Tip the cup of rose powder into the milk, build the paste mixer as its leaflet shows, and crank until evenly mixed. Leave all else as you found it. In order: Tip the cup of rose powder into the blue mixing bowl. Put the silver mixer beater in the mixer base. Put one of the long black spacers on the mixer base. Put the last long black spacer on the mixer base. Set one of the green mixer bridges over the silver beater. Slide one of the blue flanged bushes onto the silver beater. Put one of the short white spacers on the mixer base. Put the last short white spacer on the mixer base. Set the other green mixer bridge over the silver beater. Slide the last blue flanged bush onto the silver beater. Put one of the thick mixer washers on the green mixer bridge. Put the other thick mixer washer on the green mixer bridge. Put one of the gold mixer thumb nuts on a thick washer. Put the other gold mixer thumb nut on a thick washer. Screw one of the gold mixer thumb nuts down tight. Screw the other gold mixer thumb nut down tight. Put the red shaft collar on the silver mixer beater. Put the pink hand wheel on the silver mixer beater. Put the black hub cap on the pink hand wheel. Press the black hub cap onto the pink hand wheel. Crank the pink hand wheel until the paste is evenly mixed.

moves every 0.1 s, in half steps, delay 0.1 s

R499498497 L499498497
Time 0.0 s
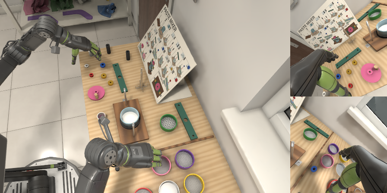C558 R498677299499600500597501526096t515488623i521606624m504606625r487607622l472604602e449659227 L435678413500600500404500473096t515512623i521394624m504394625r487393622l472396602e354677420

R499494497 L499492497
R498484499e500486500 L499482497e500486500
R496468498e500470500 L498468499e497470501
R497456496e499460502 L496456498e500462500
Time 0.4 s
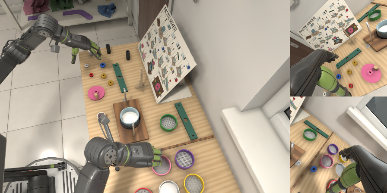C558 R498673299499600500597501526096t515488623i521606624m504606625r487607622l472604602e449655227 L435674413500600500404500473096t515512623i521394624m504394625r487393622l472396602e354674420

R499452497e500458504 L497450496e507462499
R499454497e501460503 L499454497e505462498
R499456497e500460500 L499456497e503460499
R499458497e500460500 L499458497e500460500
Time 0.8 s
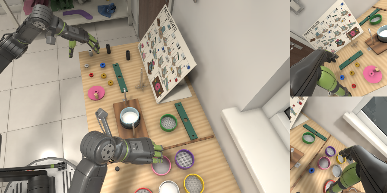C558 R498663299499600500597501526096t515488623i521606624m504606625r487607622l472604602e449646228 L435664413500600500404500473096t515512623i521394624m504394625r487393622l472396602e355665420

R497458496e500460500 L499458497e500460500
R496458498e500460500 L499456497e500460500
R498456499e499458502 L497456496e500458500
R499460497e499462502 L497460496e500462500
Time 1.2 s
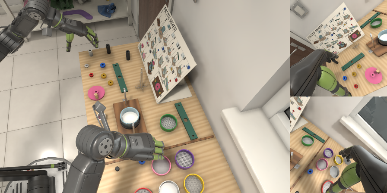C558 R498654299499600500597501526096t515488623i521606624m504606625r487607622l472604602e449637228 L435655413500600500404500473096t515512623i521394624m504394625r487393622l472396602e355656420

R497464496e500468500 L499464497e501466498
R497462496e500464500 L499460497e500464500
R499466497e500466500 L499464497e498464499
R499480497e501476498 L496478498e493472501
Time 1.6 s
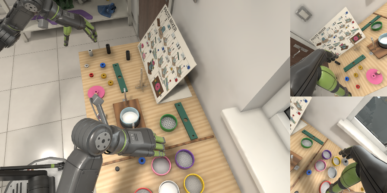C558 R498646299499600500597501526096t515488623i521606624m504606625r487607622l472604602e449629227 L435647413500600500404500473096t515512623i521394624m504394625r487393622l472396602e355648420

hold
hold
L499496497
hold
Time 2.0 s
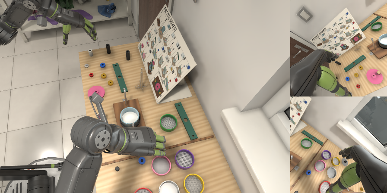C558 R498646299499600500597501526096t515488623i521606624m504606625r487607622l472604602e449628227 L435647413500600500404500473096t515512623i521394624m504394625r487393622l472396602e354646420

hold
E494501
E474507
E445514
E422520
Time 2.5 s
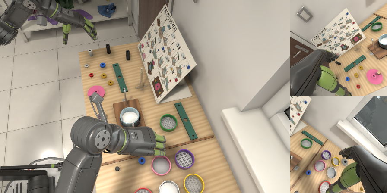C558 R498646299499600500597501526096t515488623i521606624m504606625r487607622l472604602e449628227 L435647413500600500404500473096t515512623i521394624m504394625r487393622l472396602e354646420

E418521
E437516
hold
hold
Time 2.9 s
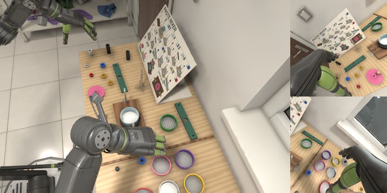C558 R498646299499600500597501526096t515488623i521606624m504606625r487607622l472604602e449628227 L435647413500600500404500473096t515512623i521394624m504394625r487393622l472396602e354646420

hold
hold
hold
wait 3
L498494498502500498500e496494502
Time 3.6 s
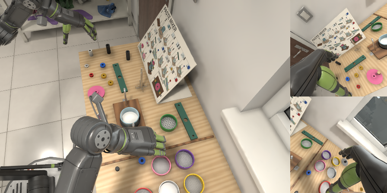C558 R498646299499600500597501526096t515488623i521606624m504606625r487607622l472604602e449628227 L435647413500600500404500473096t515512623i521394624m504394625r487393622l472396602e354646420

L500488498506502496500e490486503
L498484498508504495500e477472506
L496482500509504493500e467466508
L494484504509502491500e461466507
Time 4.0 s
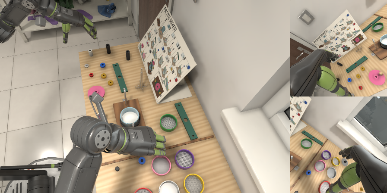C558 R498646299499600500597501526096t515488623i521606624m504606625r487607622l472604602e449627227 L435645413503600504403504475096t515512623i521394624m504394625r487393622l472396602e351642421

L489486507507502490500e458468505
R498496498e500498502 L485492511503500490500e450468502
Re500500502 L481498513501500490500e444474500
Re498502502 L479504515499498490500e444480498
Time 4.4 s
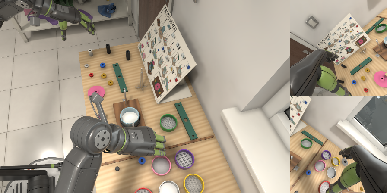C558 R498645299499600500597501526096t515488623i521606624m504606625r487607622l472604602e449627227 L433643416511599509404512476096t515512623i521394624m504394625r487393622l472396602e338634422

L479506511497498492500e450490496
L479506509495498492500e458496493
L483508507494498494500e468498496
L490504503496498496500e480500497
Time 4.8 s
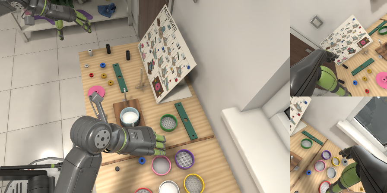C558 R498645299499600500597501526096t515488623i521606624m504606625r487607622l472604602e449627227 L430644418516598507405518475096t515512623i521394624m504394625r487393622l472396602e330632421

L494502500e492500497
Le498500500
hold
hold
hold
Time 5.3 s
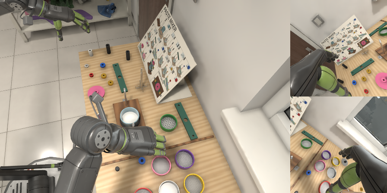C558 R498646299499600500597501526096t515488623i521606624m504606625r487607622l472604602e449627227 L428645419518598505405519474096t515512623i521394624m504394625r487393622l472396602e327632421

hold
L498494494
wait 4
R496500500502500500500
R494500504508500505500
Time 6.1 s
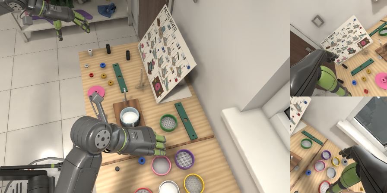C558 R498646299499600500597501526096t515488623i521606624m504606625r487607622l472604602e449627227 L428645419518598505405519474096t515512623i521394624m504394625r487393622l472396602e327632421

R489502509512502507500e498500494
R485504515515504509500e500498498
R480504521521504514500e499500492
R476504526527504518500e499500490
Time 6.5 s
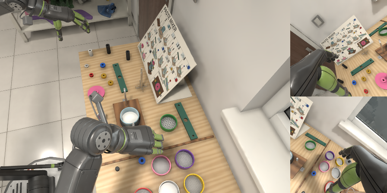C558 R496646302495600508597503525096t515488623i521606624m504606625r487607622l472604602e449628226 L429645419518598505405519474096t515512623i521394624m504394625r487393622l472396602e327632421

R472502530531506522500e499504492
R466500534534508526500e499504490
R461498535536510533500e499502490
R457490537539514537500e499500490
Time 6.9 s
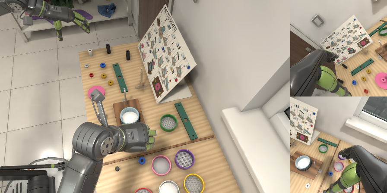C558 R490647310479593531597514522096t515488623i521606624m504606625r487607622l472604602e448628224 L428645419518598505405519474096t515512623i521394624m504394625r487393622l472396602e327632421

R455488539543518545500e497504484
R453478539544520551500e497502484
R453468535546522557500e497500484
R458462531545524565500e495506480
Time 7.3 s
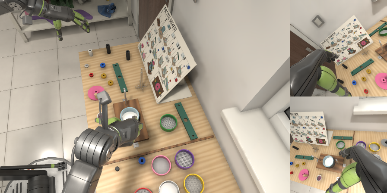C558 R478643322456562565588544518096t515488623i521606624m504606625r487607622l472604602e448629219 L428645419518598505405519474096t515512623i521394624m504394625r487393622l472396602e327632421

R462452527545526571500e495504482
R470446522544530579500e495506480
R481442515542532589500e494508477
R493436508541532595500e494504477
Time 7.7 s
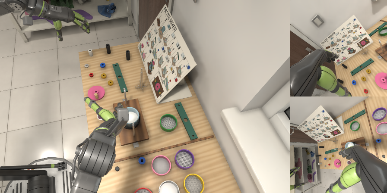C558 R471629329453507588556579523096t515488623i521606624m504606625r487607622l472604602e446629215 L428645419518598505405519474096t515512623i521394624m504394625r487393622l472396602e327632421

R506444498539532601500e494508477
R521440489539532605500e492506475 L498496498
R533444480538532611500e490502473
R544440467540532613500e490502473
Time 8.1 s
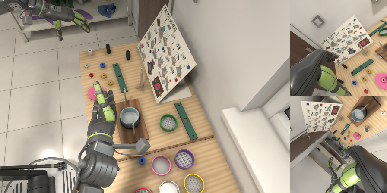C558 R475615329493456589494590544096t515488623i521606624m504606625r487607622l472604602e445630209 L428645419518598505405519474096t515512623i521394624m504394625r487393622l472396602e327632421

R556434450546532614500e485502463
R559432434550534610500e483500461
R556440420551534604500e477496454
R548454411551532598500
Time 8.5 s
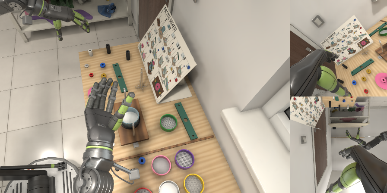C558 R491601316558449564450540577096t515488623i521606624m504606625r487607622l472604602e440629200 L428645419518598505405519474096t515512623i521394624m504394625r487393622l472396602e327632421

R543472409549530594500
R535490408550530590500
R522510409546530587500
R512530413544528587500
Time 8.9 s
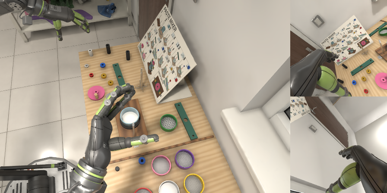C558 R501598295594487532465474590096t515488623i521606624m504606625r487607622l472604602e434628190 L428645419518598505405519474096t515512623i521394624m504394625r487393622l472396602e327632421

R500542418542528583500
R487552423539528579500
R477558426533530575500
R469562432529530570500
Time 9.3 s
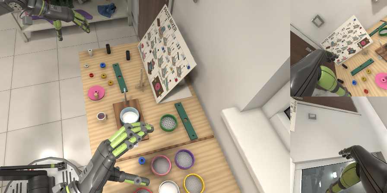C558 R500611277590540516513439578096t515488623i521606624m504606625r487607622l472604602e427629182 L428645419518598505405519474096t515512623i521394624m504394625r487393622l472396602e327632421

R458562437527530566500
R452562442522530562500
R448560446518528557500
R445554450514528551500
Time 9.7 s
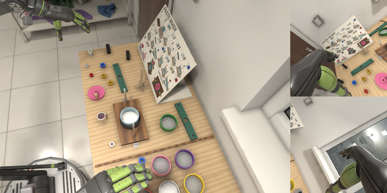C558 R489626264564576510558443558096t515488623i521606624m504606625r487607622l472604602e421629176 L428645419518598505405519474096t515512623i521394624m504394625r487393622l472396602e327632421

R443548454511526545500
R445544460507524541500
R451538462506522534500
R454532467504520528500
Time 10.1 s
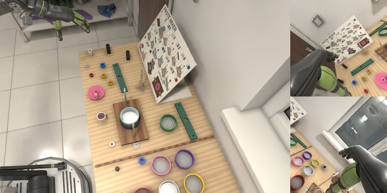C558 R478637255540591508582460542096t515488623i521606624m504606625r487607622l472604602e417629173 L428645419518598505405519474096t515512623i521394624m504394625r487393622l472396602e327632421

R460526473502518524500
R468520478501514520500
R473514482499510514500
R481508489499508510500
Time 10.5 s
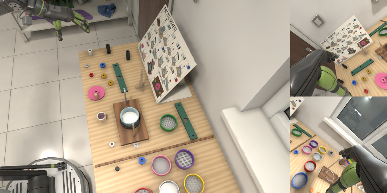C558 R467644249522597506593477528096t515488623i521606624m504606625r487607622l472604602e413629170 L428645419518598505405519474096t515512623i521394624m504394625r487393622l472396602e327632421

R490504493500504506500
hold
hold
hold
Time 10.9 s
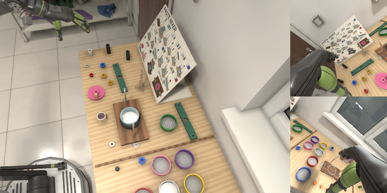C558 R466645247519598505595481525096t515488623i521606624m504606625r487607622l472604602e413629170 L428645419518598505405519474096t515512623i521394624m504394625r487393622l472396602e327632421

hold
Li501500500r500511501l500502501
Li502500500m501500500r500542494l502524507
Li502500500m502500500r502563467l506554496
Lr503549448l507560468
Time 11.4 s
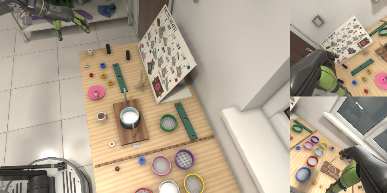C558 R466645248519598505595481526096t515488623i521606624m504606625r487607622l472604602e413629170 L428645419518598505405519474096t515512623i523395624m505394625r487425619l473412608e327632421

Ll505537455
Ll501510466
Ll500500486
Lt500499500i501501500m500501500r500499495l500499494
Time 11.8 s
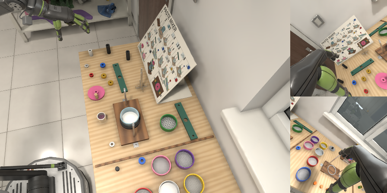C558 R466645248519598505595481526096t515488623i521606624m504606625r487607622l472604602e413629170 L428645419518598505405519474096t515512623i523394624m506394625r490460571l479462564e327632421

L497502490498502500500t500488501i500515501m500512500
L496508478496506502500i500515501r500500497
L495518458492514503500t500486501i500513500m500512500
L493528433485522507500t500488500i500510500m500512500
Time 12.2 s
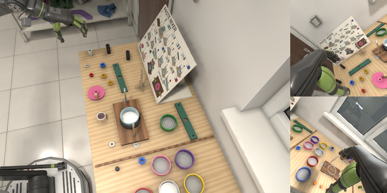C558 R466645248519598505595481526096t515488623i521606624m504606625r487607622l472604602e413629170 L428647413517599501404517479076t515499624i523410625m506406625r490460566l479461560e327632421

L490536417483526509500t500494500i500505500m500512500
L488540409483528511500t500495500i500505500m500505500
L489542407481528511500t500499500i500501500
L489542405479528511500t501486499i500507500m500505499r500500498l500499499
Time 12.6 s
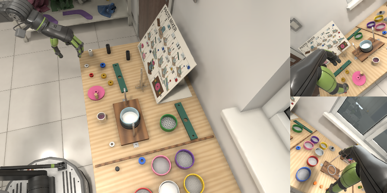C558 R466645247519598505595481526096t515488623i521606624m504606625r487607622l472604602e413629170 L425656394508599486400508498060t515492624i523417625m506416625r490460566l479461560e328633421

L489542407481530511500t500497500i500501500m500502500r499500500l500499500
L491544407481530509500t500487499i500507500m500508499r500500499l500500499
L491544405481528509500t499504500i500498500m500499500r500500501l501500500
L489542405481528511500i500497500
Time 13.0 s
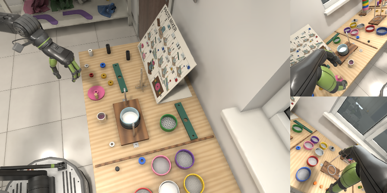C558 R466645247519598505595481526096t515488623i521606624m504606625r487607622l472604602e413629170 L423666372496596471402501519045t515482624i523422625m506422625r490460565l479461559e333635422

L489542405481530511500l500500501e548514503
L491544407479530511500e550518502
L491542407481528509500e560524496
L491544405481528509500e567532493
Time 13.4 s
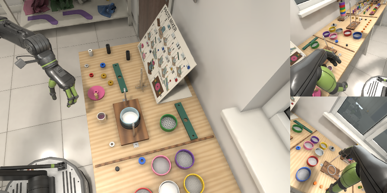C558 R466645247519598505595481526096t515488623i521606624m504606625r487607622l472604602e413629170 L420676351480590461409498541055t514488624i523418625m506418625r490460566l478461560e345640422

L491544405481530511500e569538491
L491544405481528511500e573542483
L490542409481528509500
L490540415483526509500
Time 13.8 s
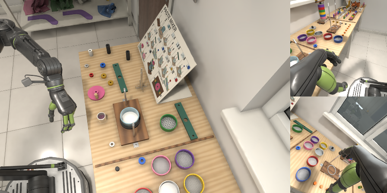C558 R466645247518598505595481526096t515488623i521606624m504606625r487607622l472604602e413629170 L418686329463582455421498561055t514488624i523418625m506418625r490460566l478461560e361649418

L491532431485520507500
L493520453490514503500
L496508476
L497502492498502500500
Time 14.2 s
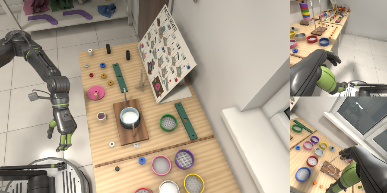C558 R466645247518598505595481526096t515488623i521606624m504606625r487607622l472604602e413629170 L417691318455577454428500570055t514488624i523418625m506418625r490460566l478461560e369655414

hold
hold
hold
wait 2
L498498504
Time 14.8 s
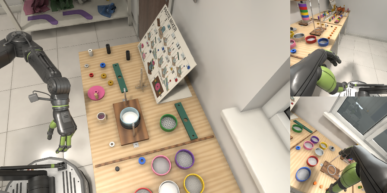C558 R466645247518598505595481526096t515488623i521606624m504606625r487607622l472604602e413629170 L417691318455576454429500570055t514488624i523418625m506418625r490460566l478461560e370656413

hold
hold
hold
B503502500
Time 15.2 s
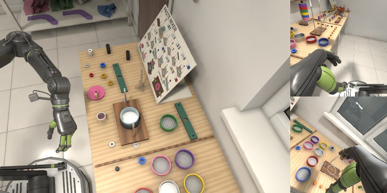C558 R466645247518598505595481526096t515488623i521606624m504606625r487607622l472604602e413629170 L417691318455576454429500570055t514488624i523418625m506418625r490460566l478461560e370656413

B511508500
B522516499
L505502508 B533524499
B541530499
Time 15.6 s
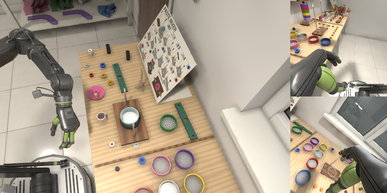C558 R470645252519598505595480525096t515488623i521606624m504606625r487607622l472604602e416629174 L421691323455577454429501570055t514488624i523418625m506418625r490460566l478461560e373656418

B546534500
B549535499
B549535499
B546533499
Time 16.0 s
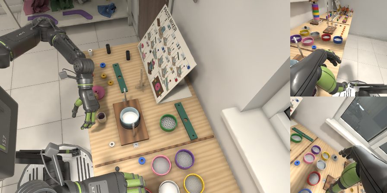C558 R489645276519598505595481525096t515488623i521606624m504606625r487607622l472604602e435629198 L440692347455576454429501570055t514488624i523418625m506418625r490460566l478461560e394656442

B541530499
B534525499
B525518500
B515510500
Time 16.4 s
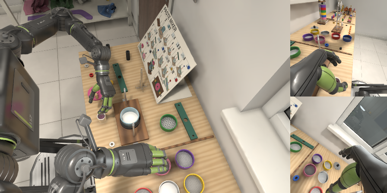C558 R501645291518598504595481525096t515488623i521606624m504606625r487607622l472604602e447629213 L453692363455576454429501571055t514488624i523418625m506418625r490460566l478461560e406656457

L494496494
hold
hold
hold
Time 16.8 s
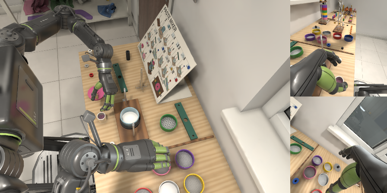C558 R501645290519598505595480525096t515488623i521606624m504606625r487607622l472604602e448629214 L453691362455577454429501571055t514488624i523418625m506418625r490460566l478461560e407656458

hold
hold
hold
hold
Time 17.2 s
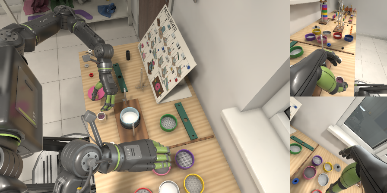C558 R502645291518598505595481525096t515488623i521606624m504606625r487607622l472604602e448629214 L454692363455576454429500571055t514488624i523418625m506418625r490460566l478461560e407656458

hold
R496498500
E505500
E521500
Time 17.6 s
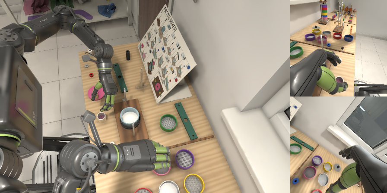C558 R502645291519598505595481525096t515488623i521606624m504606625r487607622l472604602e448629214 L453691363455576454429500571055t514488624i523418625m506418625r490460566l478461560e407656458

E540500
E547500
E535500
hold
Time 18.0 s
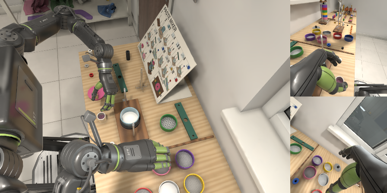C558 R502645291518598505595481525096t515488623i521606624m504606625r487607622l472604602e448629214 L453691363455576454429500571055t514488624i523418625m506418625r490460566l478461560e407656458

hold
hold
hold
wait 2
L498508499
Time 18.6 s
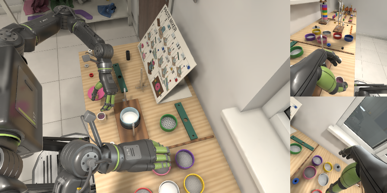C558 R502645291518598505595481525096t515488623i521606624m504606625r487607622l472604602e448629214 L453691363455576454429500571055t514488624i523418625m506418625r490460566l478461560e407656458

L496522499
L494542498
L494558498
L495564497
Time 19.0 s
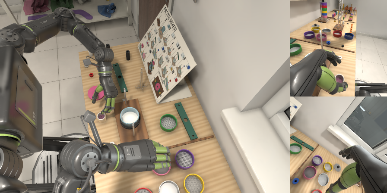C558 R502645291519598505595481525096t515488623i521606624m504606625r487607622l472604602e448629214 L453699362455576454429500571055t514488624i523418625m506418625r490460566l478461560e407659457

L493562496
L494546498502500499500
L496526499
L498512499
